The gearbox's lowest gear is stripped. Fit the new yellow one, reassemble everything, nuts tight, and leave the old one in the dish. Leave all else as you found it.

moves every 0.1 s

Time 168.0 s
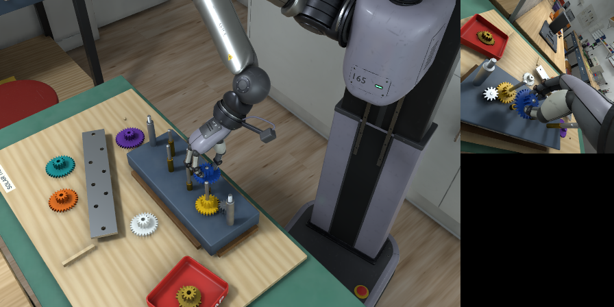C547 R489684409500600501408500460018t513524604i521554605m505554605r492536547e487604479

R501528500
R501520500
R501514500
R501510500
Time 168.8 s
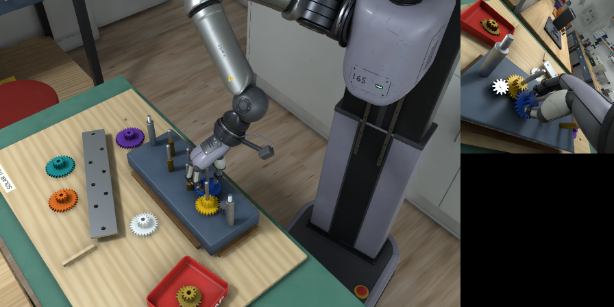C547 R489695409500600500408500460018t513524604i521554605m505554605r492536547e485609475

Rt501505499i499497499m500498499
R501499500t500499500i500501500m500501500
Rt500498500i500502500m500502500
Rt500497500i500503500m500503500
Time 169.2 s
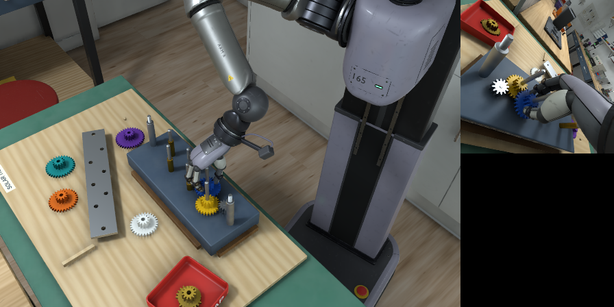C547 R489695409500600500408500460022t513522604i521557605m505556605r492536547e485609475

R501498499t500496500i500504500m500504500
R501488499t500493500i499507500m500508500r500499504
R501475499
R501462500m500504500r500499505
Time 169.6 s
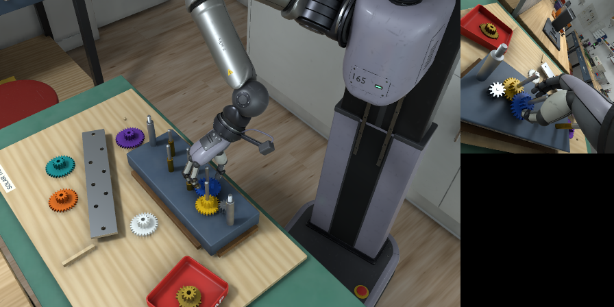C547 R489690409500600500408500460036t513515604i520564605m505564605r492535551e486607477

R500455500t499499500r500499504
R495455498r500499504
R488460494
R473477487500501500500e501499507
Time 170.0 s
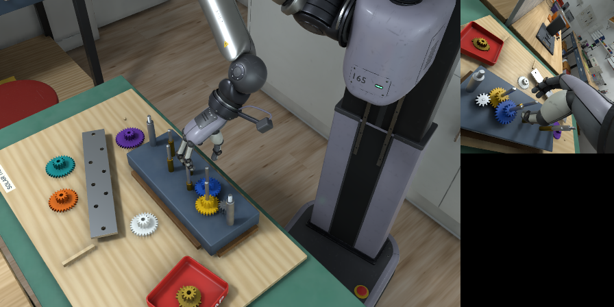C547 R487676408500600500408500460037t512515604i520564605m505564605r492533555e488601483

R461497482
R456519481
R457534482
R461544483
